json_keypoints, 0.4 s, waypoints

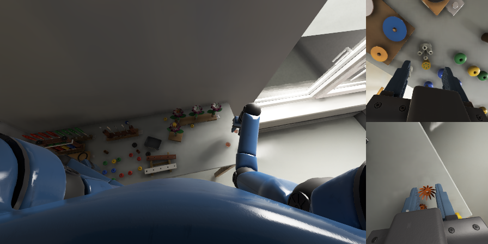R 485 -305 64, 0 0 -100, -16 -99 -1, 33. L 197 501 50, 0 0 -100, 69 -72 0, 63. Base. Head 3 62. Camera 94 3 869, 47 2 -88, 5 -100 0
{"right": {"points": [484.6, -305.5, 183.6, 489.0, -278.9, 63.7, 480.6, -330.9, 63.5]}, "left": {"points": [197.0, 501.2, 169.8, 225.6, 471.2, 49.8, 168.4, 531.3, 49.8]}, "base": [0.0, 0.0, 0.000], "head": [0.050, 1.077]}

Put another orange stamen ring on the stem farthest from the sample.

{"right": {"points": [558.3, -226.1, 284.9, 560.3, -200.7, 164.9, 557.0, -251.6, 164.9]}, "left": {"points": [197.2, 501.5, 169.6, 225.8, 471.5, 49.6, 168.6, 531.6, 49.6]}, "base": [0.0, -0.1, 0.000], "head": [0.048, 1.077]}
